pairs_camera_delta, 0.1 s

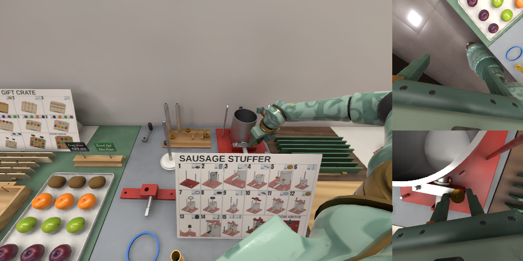R 275 57 739, -10 57 81, 92 -26 30, 36. L -511 258 137, 0 72 70, 87 -34 35, 110. Base. Camera 624, 0 -72 -69

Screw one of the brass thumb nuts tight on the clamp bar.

R: position x=+0 y=+2 z=-1 rotation rx=+1.8 ry=-12.1 rz=-17.4 | L: position x=+0 y=+0 z=+0 | base forward=+0 left=+0 turn_left=+0.0
